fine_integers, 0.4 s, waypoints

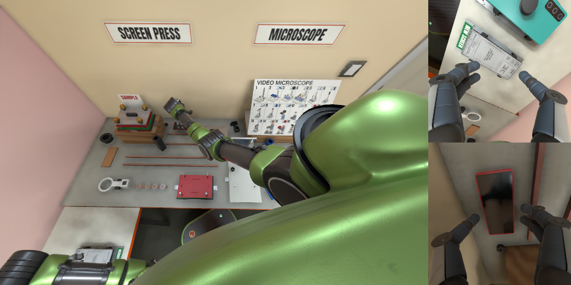R 753 -152 45, 0 0 -100, -86 52 0, 70, tips 0 -44 145, 12 43 147, -12 43 147. L 251 499 127, 0 0 -100, 3 100 0, 67, tips 0 43 145, 12 -41 147, -12 -42 146. Base. Camera 93 -33 819, 45 -26 -85, -49 -87 0
75278,-15206,4496,-15435,27320,-19,7027,0,-4408,14532,1151,4329,14660,-1151,4329,14666,25139,49856,12730,-470,-31388,44,6742,0,4301,14542,1151,-4144,14652,-1152,-4159,14639,0,0,0

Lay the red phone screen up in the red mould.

75600,-15234,2011,-15794,27189,-9,7053,0,-4410,14534,1152,4363,14661,-1151,4364,14668,25152,49850,12732,-470,-31395,37,6764,0,4292,14551,1152,-4183,14659,-1151,-4144,14672,3,7,1
